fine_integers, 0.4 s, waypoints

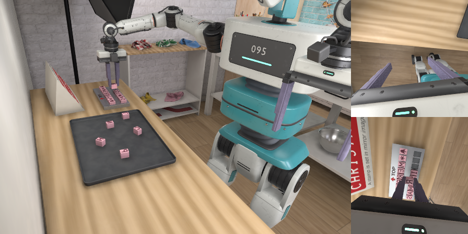R 267 -678 78, 0 0 -100, -98 20 0, 27. L 290 241 255, 0 0 -100, 4 -100 0, 128. Base. Camera 810 375 530, -60 -64 -48, -75 66 6
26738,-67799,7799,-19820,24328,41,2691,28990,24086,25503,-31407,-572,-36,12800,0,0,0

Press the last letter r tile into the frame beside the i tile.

24341,-71749,6331,-19638,24539,-71,1725,29002,24093,25461,-31399,-573,-24,12800,-5,-1,0
